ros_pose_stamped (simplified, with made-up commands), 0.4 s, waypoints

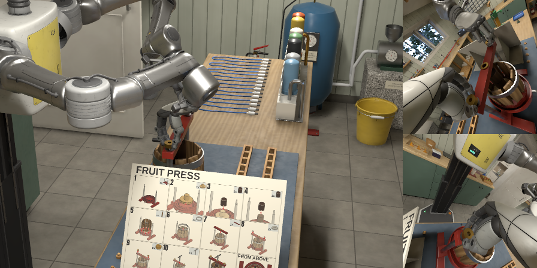R 539 -123 292, 1 -1 -100, -81 59 -1, 20, tips 16 33 134, 26 71 135, 6 69 135, -11 47 60. L 536 122 291, 13 4 -99, -68 73 -6, 21, tips 15 -32 134, 26 -69 135, 7 -68 135, -11 -46 60. Base. Camera 898 -1659 1110, -15 88 -45, 98 18 2
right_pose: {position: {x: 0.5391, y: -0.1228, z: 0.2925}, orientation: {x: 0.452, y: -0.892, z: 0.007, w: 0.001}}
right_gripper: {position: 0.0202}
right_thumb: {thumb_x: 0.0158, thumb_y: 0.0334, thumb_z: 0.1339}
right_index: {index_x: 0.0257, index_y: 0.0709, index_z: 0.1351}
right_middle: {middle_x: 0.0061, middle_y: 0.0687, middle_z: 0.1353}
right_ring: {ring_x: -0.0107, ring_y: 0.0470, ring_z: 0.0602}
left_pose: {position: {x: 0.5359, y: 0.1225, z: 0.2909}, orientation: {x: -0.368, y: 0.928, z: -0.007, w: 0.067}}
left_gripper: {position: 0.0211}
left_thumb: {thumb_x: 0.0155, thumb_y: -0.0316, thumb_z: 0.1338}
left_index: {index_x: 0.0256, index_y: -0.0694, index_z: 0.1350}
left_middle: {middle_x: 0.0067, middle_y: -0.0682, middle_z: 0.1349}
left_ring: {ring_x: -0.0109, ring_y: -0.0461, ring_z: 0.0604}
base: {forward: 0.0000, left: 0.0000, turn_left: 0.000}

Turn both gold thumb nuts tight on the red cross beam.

right_pose: {position: {x: 0.5382, y: -0.1243, z: 0.2924}, orientation: {x: 0.182, y: -0.983, z: -0.002, w: -0.001}}
right_gripper: {position: 0.0052}
right_thumb: {thumb_x: 0.0167, thumb_y: 0.0519, thumb_z: 0.1285}
right_index: {index_x: 0.0241, index_y: 0.0610, index_z: 0.1324}
right_middle: {middle_x: 0.0061, middle_y: 0.0596, middle_z: 0.1312}
right_ring: {ring_x: -0.0107, ring_y: 0.0464, ring_z: 0.0604}
left_pose: {position: {x: 0.5357, y: 0.1217, z: 0.2914}, orientation: {x: -0.096, y: 0.993, z: 0.007, w: 0.066}}
left_gripper: {position: 0.0053}
left_thumb: {thumb_x: 0.0165, thumb_y: -0.0557, thumb_z: 0.1253}
left_index: {index_x: 0.0236, index_y: -0.0565, index_z: 0.1315}
left_middle: {middle_x: 0.0066, middle_y: -0.0573, middle_z: 0.1309}
left_ring: {ring_x: -0.0108, ring_y: -0.0456, ring_z: 0.0606}
base: {forward: -0.0001, left: 0.0001, turn_left: 0.000}
